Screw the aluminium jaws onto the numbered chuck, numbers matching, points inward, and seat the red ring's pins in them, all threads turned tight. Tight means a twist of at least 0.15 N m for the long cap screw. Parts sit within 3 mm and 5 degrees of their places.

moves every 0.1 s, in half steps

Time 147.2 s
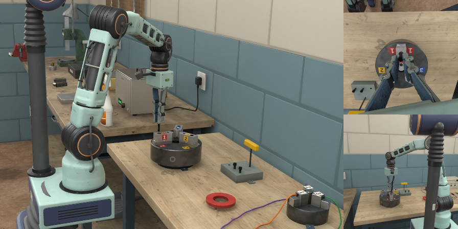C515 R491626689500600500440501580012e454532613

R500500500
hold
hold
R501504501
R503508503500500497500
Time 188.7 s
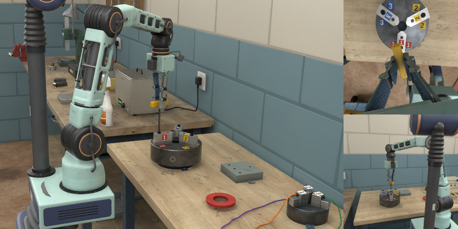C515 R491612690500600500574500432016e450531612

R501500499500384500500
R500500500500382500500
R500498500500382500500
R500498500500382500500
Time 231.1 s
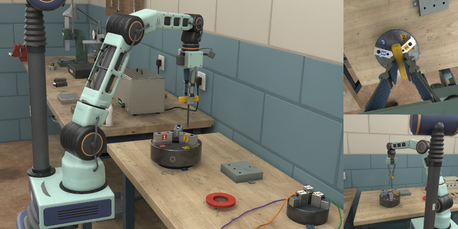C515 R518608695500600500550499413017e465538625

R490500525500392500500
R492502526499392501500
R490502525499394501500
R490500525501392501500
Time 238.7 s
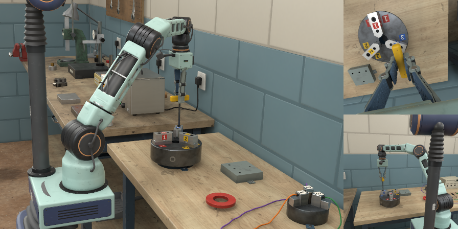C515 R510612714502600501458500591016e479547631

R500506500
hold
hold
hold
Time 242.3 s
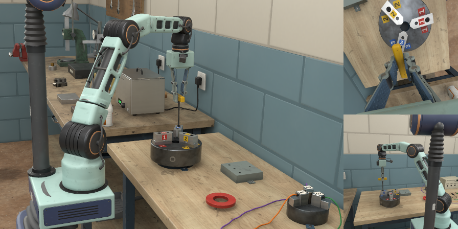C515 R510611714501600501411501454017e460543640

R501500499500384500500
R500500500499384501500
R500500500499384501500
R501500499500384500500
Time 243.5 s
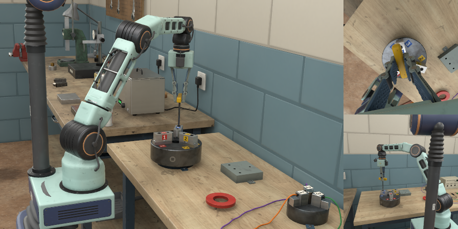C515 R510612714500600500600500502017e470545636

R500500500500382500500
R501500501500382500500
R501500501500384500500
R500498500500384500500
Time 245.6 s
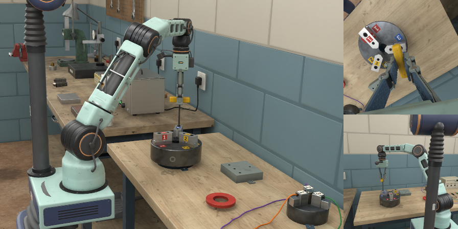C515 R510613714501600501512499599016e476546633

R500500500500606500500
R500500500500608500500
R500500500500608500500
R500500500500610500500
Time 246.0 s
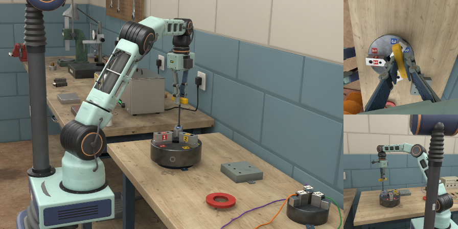C515 R510613714501600500581500559016e473546635

R499500499500608500500
R499500499500608500500
R499500499500608500500
R500500500500608500500
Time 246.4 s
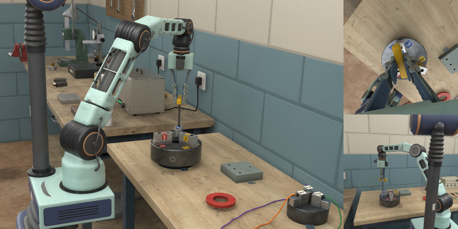C515 R510614714500600500598500480016e469545636

R499500501500606500500
R499500501500608500500
R497500500500608500500
R499500499500606500500
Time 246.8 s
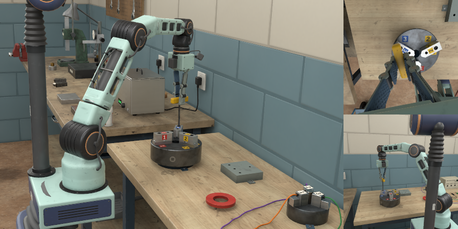C515 R510614714500600500552500415016e466544638

R500500500501608501500
R499500501501608501500
R499500501500608500500
R499500501500606500500
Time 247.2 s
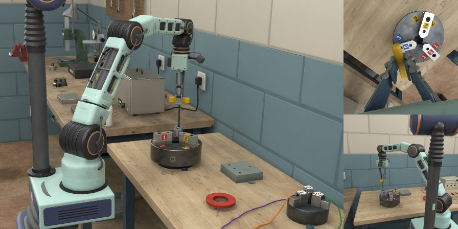C515 R510614714500600501473501404016e463544639

R499500501500608500500
R499500501500608500500
R499500501500610500500
R499500501503608500500
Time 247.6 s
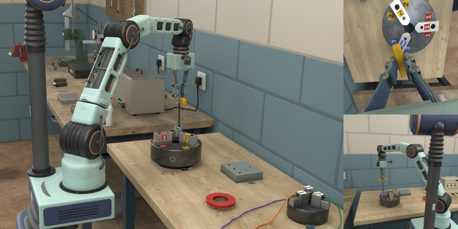C515 R510614714501600501411501455016e460544641

R499500501503608500500
R499498501500602500500
R499492501500562500500
R500486500501512501500
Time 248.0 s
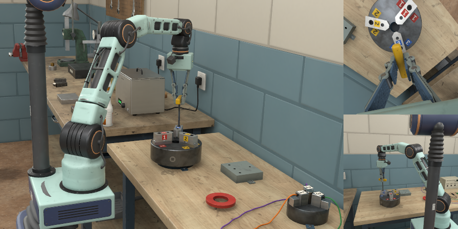C515 R510613715502600500402501521017e458544643

R499488499501454501500
R501498499500406500500
R501500499500386500500
R501500499500384500500
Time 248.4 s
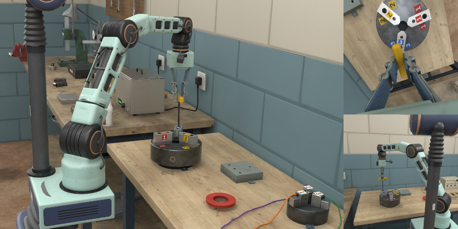C515 R510612714501600501407501464016e460544641

R501500499500384500500
R500500500500386500500
R500500500500384500500
R501500499500382500500
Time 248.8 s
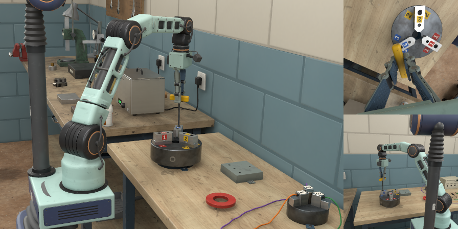C515 R510612714500600502470502405016e463544639

R501500499499384501500
R501500499497384500500
R500500500500382500500
R500498500500384500500
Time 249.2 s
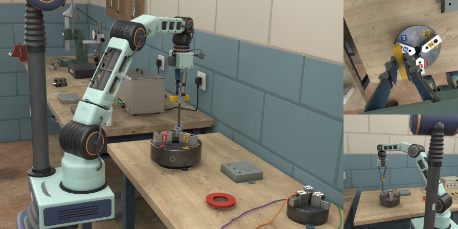C515 R510612714500600500555501416016e466544638

R501500499500382500500
R500500500500384500500e520504490
R500500500500384500500
R500500500500382500500
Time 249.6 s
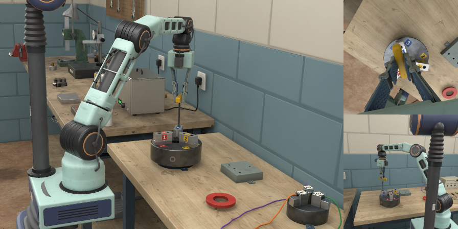C515 R510612714500600500600500491016e470545636

R501500501500382500500
R501500501499382499500
R500500500500384500500
R499500501500382500500
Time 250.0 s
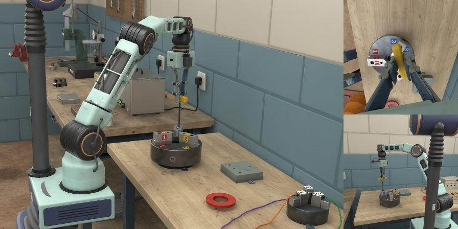C515 R510612714501600500570499572016e474546634

R500500500500382500500
R500500500500382500500
R500500500500384500500
R500500500500392500500
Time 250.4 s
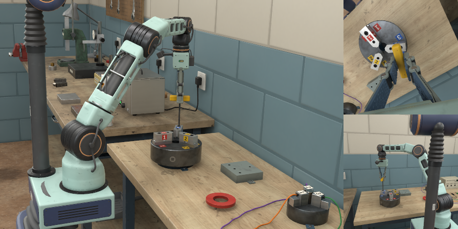C515 R510612714501600501487499599016e477547632

R500502500499434499500
R500506500500476500500
R499508501500496500500
R500508500
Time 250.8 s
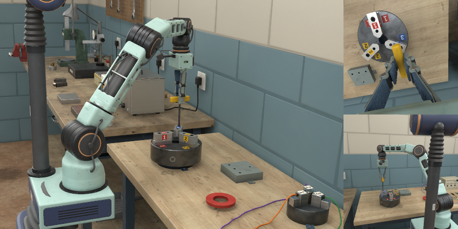C515 R510613714501600501458500591016e479547632

hold
hold
hold
R500500500500544500500
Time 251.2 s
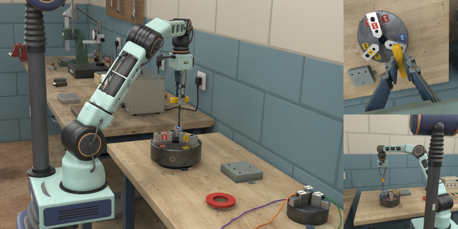C515 R510614714501600501458500591016e479548632

R500500500500590500500
R500500500500604500500
R500500500499606499500
R500500500499606499500
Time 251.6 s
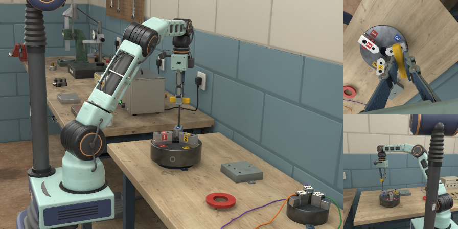C515 R510614714501600500530500595016e475547634

R499500499500606500500
R500500497501606499500
R500500500500606500500
R500500500500606500500
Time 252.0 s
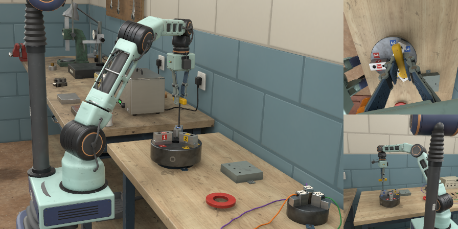C515 R510614714501600500590499543016e472545635

R500500500500606500500
R499500499500608500500
R500500500500606500500
R497500500500606500500
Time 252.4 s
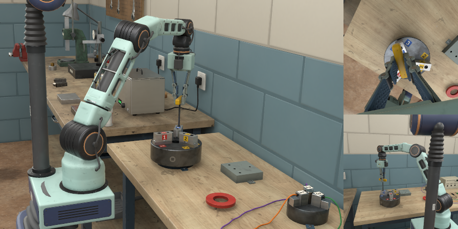C515 R510614714500600500593500464016e469545637

R497500500500606500500
R497500500500606500500
R500500500500606500500
R500500500500608500500
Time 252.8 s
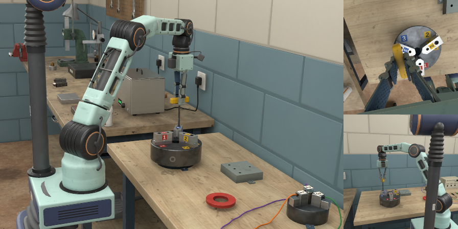C515 R510614714500600501539501408016e465544638

R500500500500608500500
R497500500500606500500
R497500500500604500500
R499500501500592500500
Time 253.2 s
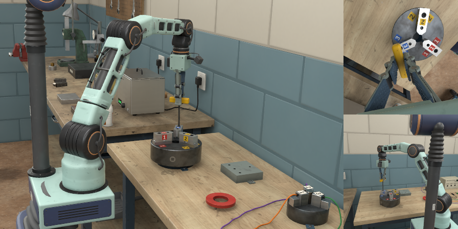C515 R510614714500600501460501408016e462544639

R500500500500576500500
R500500500500552500500
R499500499500534500500
R499500499500528500500
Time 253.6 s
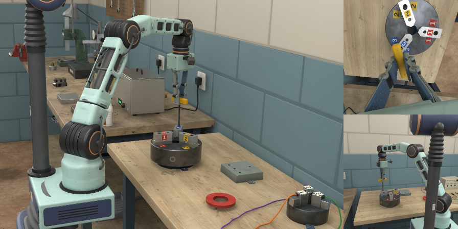C515 R510614714501600501426501433017e461544640

R499500501500526500500
R500500500500492500500
hold
hold
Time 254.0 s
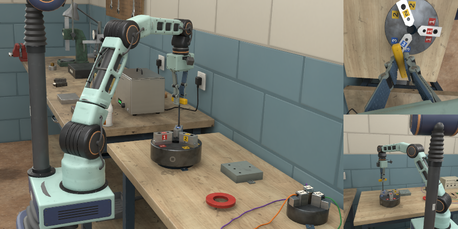C515 R510614714501600501425501434017e461544640

hold
hold
R500484500
R501470499500498500500
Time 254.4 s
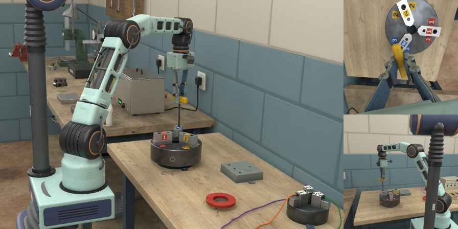C515 R510612714501600501425501434017e461544640

R515462489500482500500
R531466480500462500500
R553490466499438501500
R567520455497420500500
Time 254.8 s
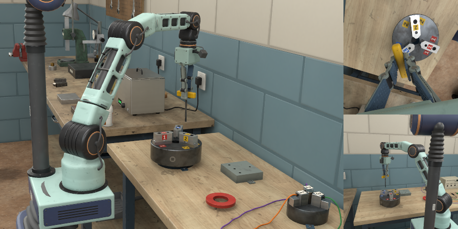C515 R519608709500600501454501411017e464544639

R577534451499410499500
R576534450500408500500
R576532450500408500500
R576532450499408499500
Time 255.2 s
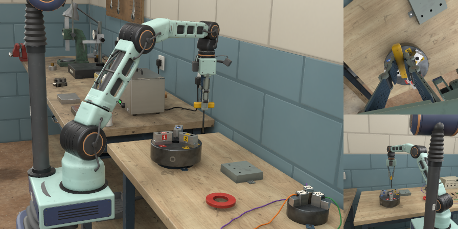C515 R536615698500600501521501402017e473546634

R575532451499406499500
R575534451500406500500
R575534451500408500500
R576534450499408499500
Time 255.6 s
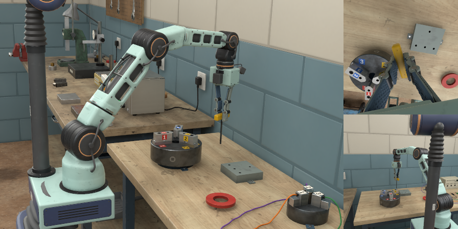C515 R552623687500600500580500440017e484550630

R576532450499408499500
R575532451500408500500
R575532451500408500500
R572534451500410500500
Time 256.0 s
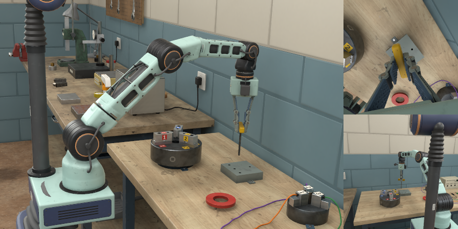C515 R569630676500600500600500505017e496558626

R559532460500426500500
R544528471499446499500
R522516485499470499500
R506506497
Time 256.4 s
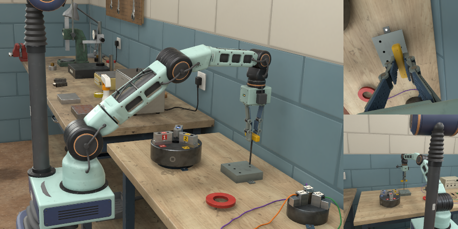C515 R577635671500600500592500538017e503565624

R500500500
hold
hold
R500504500
R500508500
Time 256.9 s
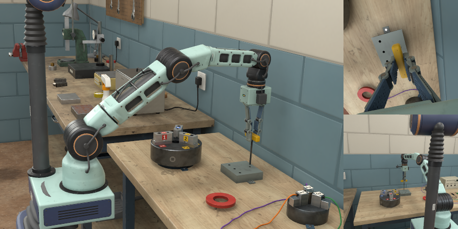C515 R577635671500600500592500538017e503565624

R499512499
R499512499
R500510500
R500510500
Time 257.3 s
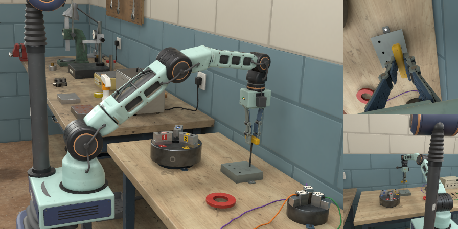C515 R577638671500600500592500538017e503565623

R500512500
R500510500
R500510500
R500510500
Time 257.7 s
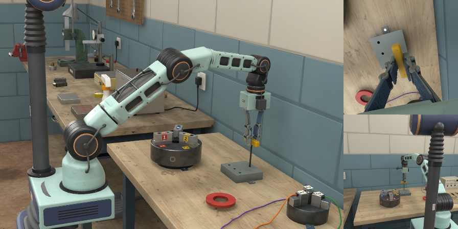C515 R577640671500600500592500538017e503565623

R500512500
R500512500
R500510500
R500510500
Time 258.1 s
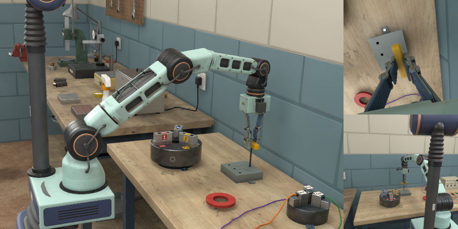C515 R577643671500600500592500538017e503565623

R500508500
hold
hold
R500502500500500500515
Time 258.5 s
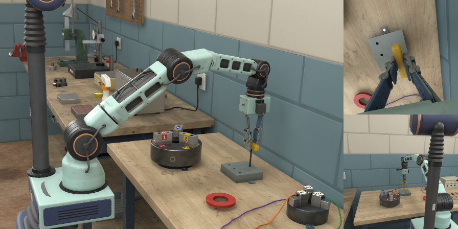C515 R577644670500600500592500538016e503565623

hold
hold
hold
R499492501
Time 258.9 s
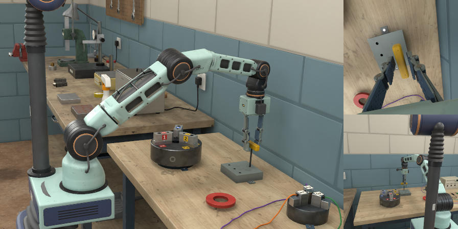C515 R577644670500600500592500538032e503565623

R499462501
R500430500
R499410496501502499500
R492408485502510496500
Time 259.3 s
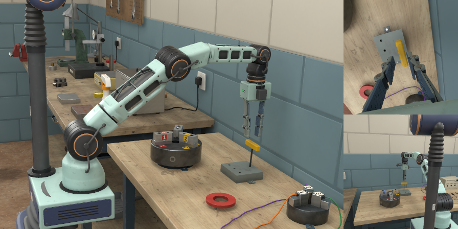C515 R577628670501600500593499537032e502563623

R479426459505526490500
R468454435509540486540
R461496422513548485540
R459530419516552485540
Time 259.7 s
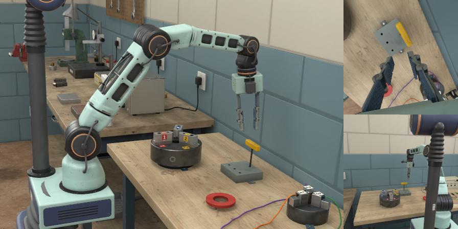C515 R570622656513599506599486505043e486545612

R457548417516552488540
R456552419517550490540
R457552420520550490540
R457550420522548488540
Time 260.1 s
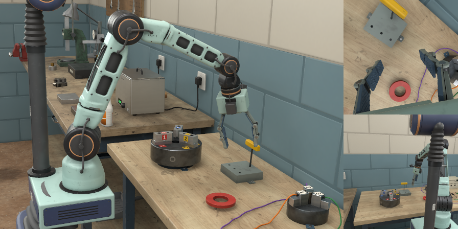C515 R560633638527595514591480465098e467534602

R457550420523548490540
R458550422524548491527
R458552422527546494500
R460550423529544496500
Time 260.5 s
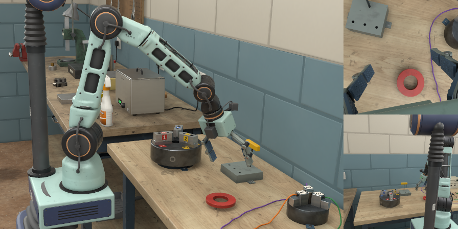C515 R551644620539590521571485431132e454531598

R462544429527540494500
R466540436526536496500
R473540446523530495500
R482540459517522495500
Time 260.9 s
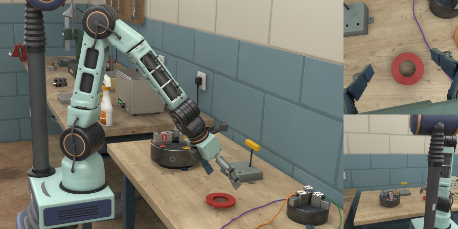C515 R544654606548584525550497413132e451530594

R490530474510514499500
R496512490503506500500
R500502500
hold
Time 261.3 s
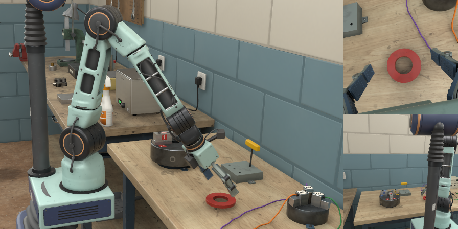C515 R543656604550583526546500411132e453530592

hold
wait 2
R500500503
hold
hold
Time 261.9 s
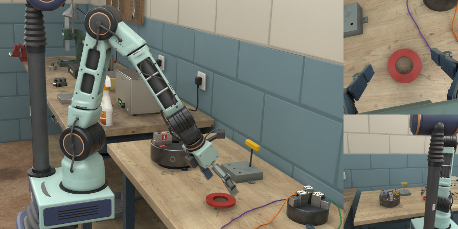C515 R543656604550583525546499411132e453530593

R500504500
R497516497
R496528493
R497532494
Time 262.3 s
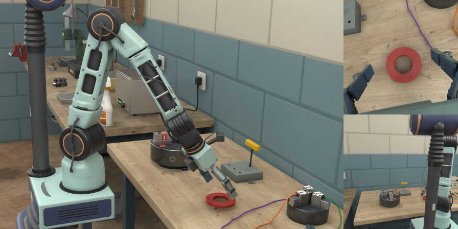C515 R543660603550583526546499411132e456531591

R499530499
R500524500
R500516500
R500508500e506504489
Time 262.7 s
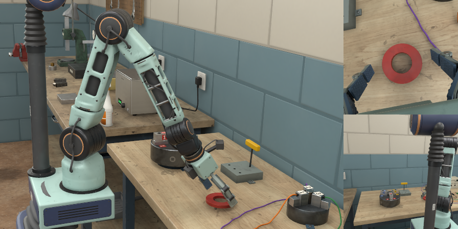C515 R542665603549583526546500411132e461533589

hold
R500500497
R500500500500500500460
R500500500500500500460
